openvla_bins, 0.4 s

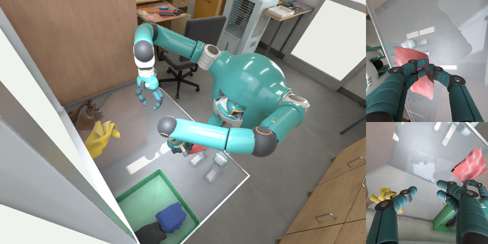R -145 -80 778, -3 73 69, 94 24 -22, 40, tips 0 -29 146, 12 28 147, -12 28 147. L 6 124 799, 25 46 85, -87 49 -1, 0, tips 0 8 146, 12 -8 146, -12 -7 147. Base. Camera 1574, 12 -61 -78

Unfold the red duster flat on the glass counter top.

128 128 128 128 128 128 81 128 128 128 128 128 128 128 128 128 119 145 120 128 128 128 0 128 128 128 128 128 128 128 128 128 128 128 128
